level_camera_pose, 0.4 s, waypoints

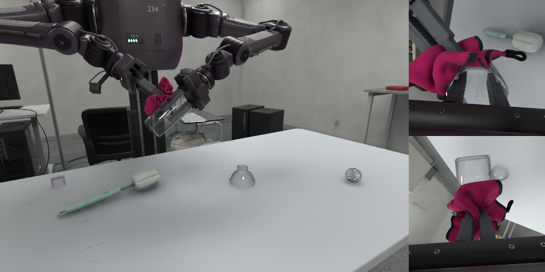R -123 67 643, 79 58 -18, -19 52 83, 8. L -95 108 622, -65 58 -50, 37 81 45, 32. Base. Camera 336, -1 27 96, 100 2 0
R469517411579558482481552583008 L476527406435558450537581545032 B500500500

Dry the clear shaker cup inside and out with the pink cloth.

R469517408576565495470542586004 L475526406435557450574561473046
